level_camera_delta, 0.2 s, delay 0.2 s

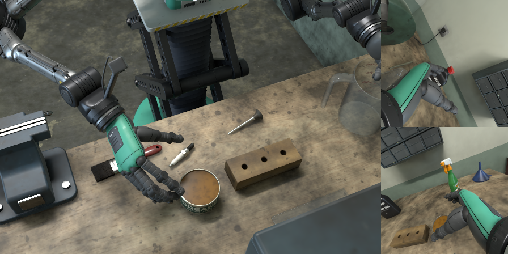R -10 705 393, 85 52 -5, 0 -10 -100, 96, tips 15 -12 123, 21 106 124, 4 106 125, -13 107 122, -28 104 102. L 406 611 507, -25 -9 -96, -95 -16 26, 96, tips 15 12 123, 21 -106 124, 4 -106 125, -13 -107 122, -28 -104 102. Camera 832, 2 83 56, 100 -2 0

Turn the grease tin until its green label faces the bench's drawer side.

R502530500499493511500t500500500 L500500500
